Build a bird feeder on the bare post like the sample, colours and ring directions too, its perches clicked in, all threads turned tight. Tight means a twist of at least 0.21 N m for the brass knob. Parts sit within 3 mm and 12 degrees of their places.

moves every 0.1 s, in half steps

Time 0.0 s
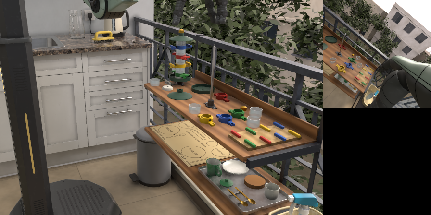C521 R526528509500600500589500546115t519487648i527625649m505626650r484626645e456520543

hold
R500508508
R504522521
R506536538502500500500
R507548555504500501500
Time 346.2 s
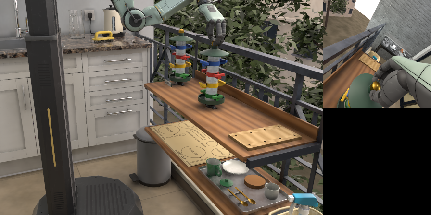C521 R559565629500600500538499407021t520536648i531576649m508576649r486552567e468542634

Rt500507498i499497499m500497499
R498498498t499500500i500501500m500501500
R498498498500472500500t500499500
R498498498500436502500i500501500m500501500
R498500500502418500500t500500499i500501500m500501500
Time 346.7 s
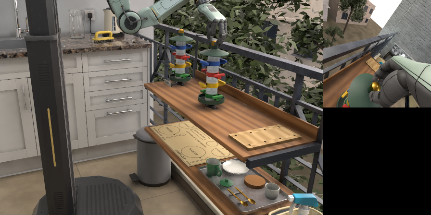C521 R559565629499600499564500423025t520533648i531577649m508577649r486552567e464545631

R498500500502418500500t500499500i500502500m500502500
R500500500500420498500t499497500i500504500m500504500
R502500500500422498500i500504500
R500500500502424500500i500502500r500499502
R498502500502426500500i500501500m500502500r500498506
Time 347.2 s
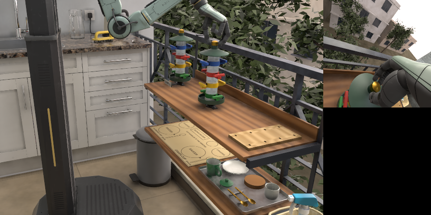C521 R559565629499600499599501487032t520531648i531582650m508581649r486551568e454549623

R500500500502426498500t500499500i500501500
R500500500502424498500r501499507
R500500500502426500500t500499500r501499506
R500500500502424500500r500499505
R500500500502422500500r500499503
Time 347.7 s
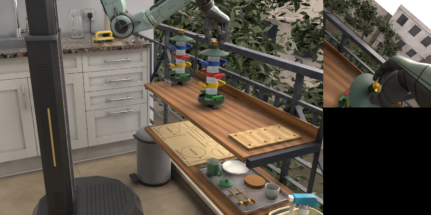C521 R559565629500600499583500556034t520530648i531583650m508583649r486549578e460547617

R500500500502420500500
R500500500502416500500r500500501
R500500500502412502500
R500498500502434502500
R502498500502470500500
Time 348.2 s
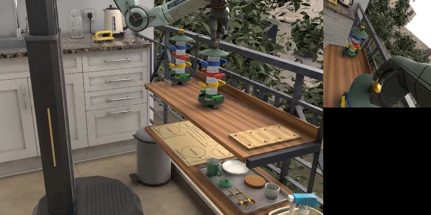C521 R560565629500600500529500596034t520530648i531583650m508583649r486549580e476539612

hold
hold
Rt500499500i499501500
Rt500502500i499497500m500497500
Rt500504500i500496500m500496500
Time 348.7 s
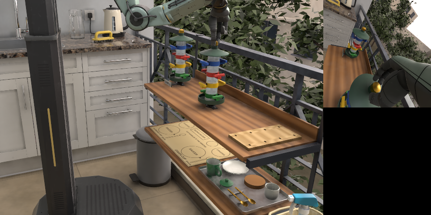C521 R559565629500600500528500596032t520531648i530582650m508581649r486549580e477538611

Rm500496500
Ri500496500m500496500
Rt500498500i500499500m500500501
Rt500503500m500499500r500500499
Rt501510498i499497499m500496498r500500496
Rt501513497i499495498m500494497
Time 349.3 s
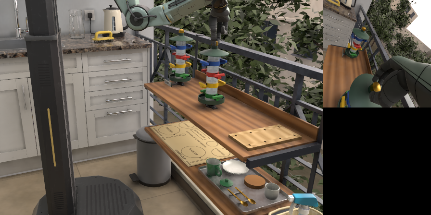C521 R559565629500600500528500596025t520534648i531577649m508578649r486549578e477538611

R500500500500524500500t501513497i499494499m500494498r500500496
R500500502500560500500m499494498r500500497
R498498502498582500500t501514496i499494499m499494498r500500497
R498500502498584500500t501516495i499494498m499493497r500501497
R500500502500580500500i499493498r500501497
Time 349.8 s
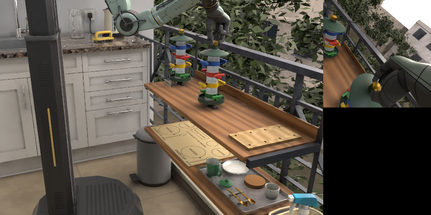C521 R559565629499600500574501568021t519536648i530576649m508577649r486549572e464545615

R500500500500578500500t502517496i499492498m500491498r500501497
R500498500498576498500m500492498r500501497
R500498500498574498500r500501497
R502500500498574500500
R502500500498574500500
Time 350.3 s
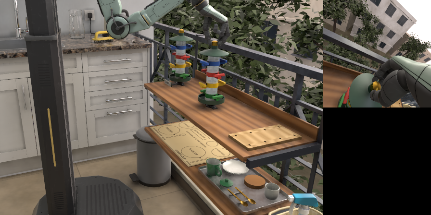C521 R559565629500600500600500502021t519536648i531576650m507576650r486551568e454549621

R500500500500574500500t502514496i499493498m500493497r500501499
R500500500500574500500t502513496i499494498m500494497
R500500500498576500500t502512497m500494498
R500500500498576500500
R500498498500580502500t502516496i498493498m500493498
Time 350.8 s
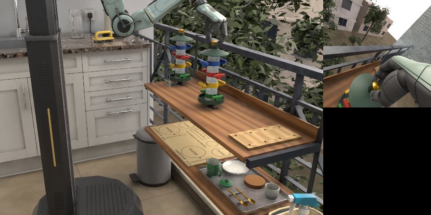C521 R559565629501600500576500435021t519536648i531576649m508576650r486552567e458547628

R500498498500584502500t502516495i498492498m500492497
R500498498500570500500
R500498498500534500500t502515496m500494498
R498498498500508502500
hold
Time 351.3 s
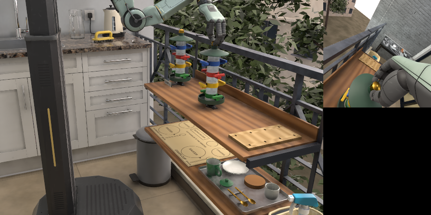C521 R559565629500600500538500407021t520536648i531576650m508576650r486552567e468542633

Rt501513496i499494498
Rt500508498i499496499m500497499
R498500498500498500500t500501500i500499500m500499500
R498500498500482500500t500499500i500501500m500501500
R498500500500446500500
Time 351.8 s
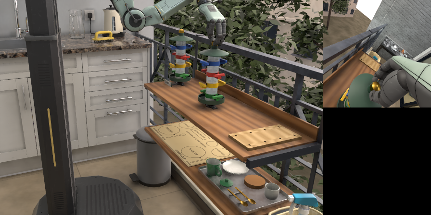C521 R559565629500600500543500410023t520534649i531577650m508576650r486552567e467543633

R500500500500420500500i500501500m500502500
R500500500502418500500t500499500i500501500
R500500500502420498500t500496500i500505500m500505500
R500500500500422498500t499495500i500506500m500506500r500498505
R500500500500424498500r500497508
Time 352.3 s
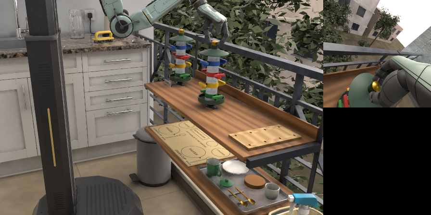C521 R559565629499600499593500463032t520530649i531582650m508581650r486551568e455548625

R500500500502426498500t500499500i500501500r500498509
R500498500502426500500r500499507
R500498500502426500500m501500500r500500505
R502500500502426498500
R502500500502424500500
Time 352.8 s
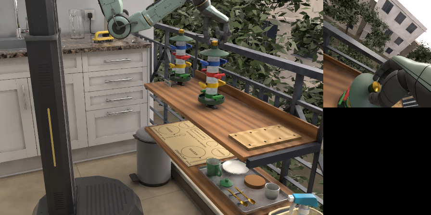C521 R559565629500600499595500532035t520529649i531583650m508583650r486549579e457548619

R500500500502422500500
R500498498502420500500
R500500498502418500500
R502500500502414502500
R502498500502424502500
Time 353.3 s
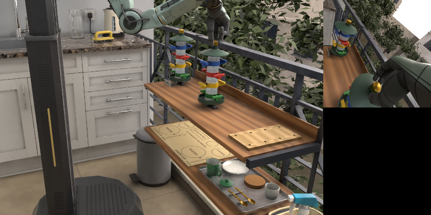C521 R559565629500600499545501589035t520529649i531583650m509583650r486549579e472541613

R500496500502460500500
hold
hold
R498498500500500500500
R502500500
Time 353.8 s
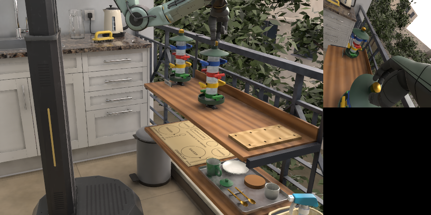C521 R559565629500600500528500596035t520529649i531583650m509583650r486549579e477538611

hold
Rt500503500i500497500m500497500
Rt500505500i500495500m500495500
Ri500495500m500495500
Rt499504500i500496500m500495500
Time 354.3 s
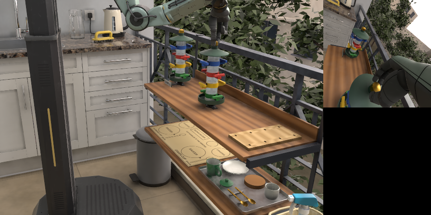C521 R559565629500600500528500596027t520533649i531578650m509579650r486549579e477538612

Rt500502499i500499499m500499499
Rt501509498i499497499m499497498r500500498
Rt501515496i499495498m499494497r500500496
Rt501517495i499493498m499493497
R500500502500514500500t501517495i499493498m500492497r500500497
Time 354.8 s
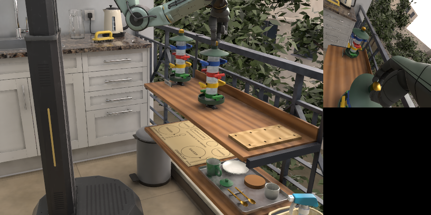C521 R559565629500600500528500596022t520536648i530576649m508577649r486549576e477538611

R500500502500548500500r500500497
R500498502498578500500m500492498r500500497
R500498502498584500500r500501497
R500500502500582500500r500501497
R500500500500580500500
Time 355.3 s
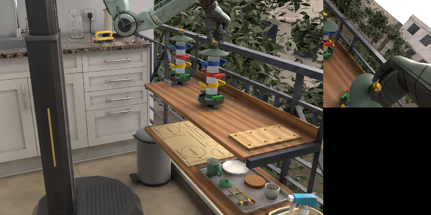C521 R559565629499600500580501560021t519536648i530575649m508577649r486550571e462546616

R500500500498576500500r500501497
R500500500498574498500
R500498500498574498500
R500498500500574500500i499493498r500501498
R500500500500574500500
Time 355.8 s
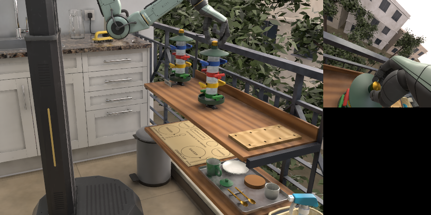C521 R559565629500600500600500492021t519536648i530575649m508577649r486551568e454549622

R500500500500574500500
R500498500498576502500
R500498498498576502500
R500500498500578500500
R500498498500582500500
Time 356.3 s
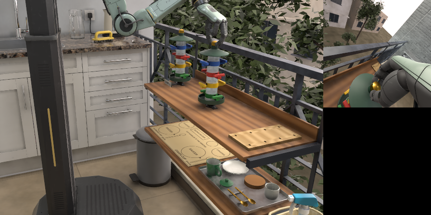C521 R559565629500600500569500427021t520536648i531575649m508576649r486552567e460546629

R498498498500576502500
R498498498500546502500
hold
R498498498500502500500
hold
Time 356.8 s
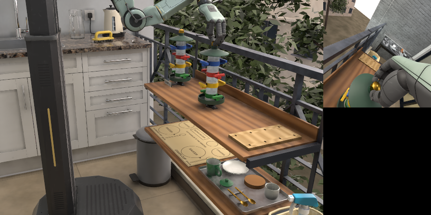C521 R560565629500600500537500407021t520536648i531575649m508576649r486552567e469542634

R498498498
Rt500512497i499495499m500495498
Rt500503499i500499499m500499499
R498500498500488500500t500499500i500501500m500501500
R500500498500456500500
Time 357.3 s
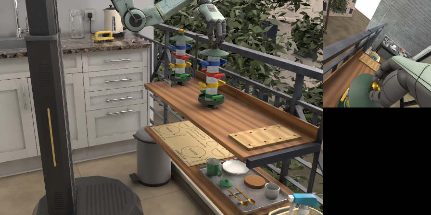C521 R559565629500600499540499408023t520534648i531576649m508577649r486552567e468543633

R500500500502424500500i500501500m500501500
R498500500502416500500t499500500i500501500m500501500
R498498498500418498500t500497500i500503500m500503500
R500500500500420498500t500496500i500504500m500504500
R500500500502422498500m500503500
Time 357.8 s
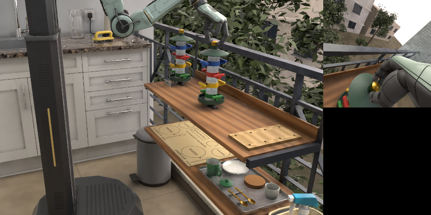C521 R559565629499600499591501458030t520531648i531580649m508580649r486552567e456548626

R500498500502424498500m500502500r500498504
R500498500502424498500m500502500r500497507
R500498500502424498500r500497508
R500498500500426498500t499499500i500501500r500499507
R502498500500426498500r500500505
